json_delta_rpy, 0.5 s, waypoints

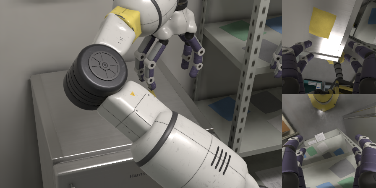R 571 0 1031, 0 0 -100, 17 99 0, 202, tips 29 -117 235, 29 116 235, -29 116 235, -29 -116 235. L 609 480 1015, -1 0 -100, 39 -92 0, 143, tips 29 89 235, 29 -80 235, -29 -80 235, -29 80 235. Camera -634 766 1768, 82 -13 -55, -14 -99 3

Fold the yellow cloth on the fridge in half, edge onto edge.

{"right": {"position": {"x": 0.1, "y": 0.1, "z": 0.6}}, "left": {"position": {"x": 21.4, "y": 25.4, "z": -21.6}, "rotation": {"roll": 0.1, "pitch": -0.2, "yaw": 21.3}, "grip": 0.52, "thumb": {"thumb_x": 0.0, "thumb_y": -18.8, "thumb_z": 0.0}, "index": {"index_x": 0.0, "index_y": 22.1, "index_z": 0.0}, "middle": {"middle_x": 0.0, "middle_y": 22.3, "middle_z": 0.0}, "ring": {"ring_x": 0.0, "ring_y": -22.8, "ring_z": 0.0}}}
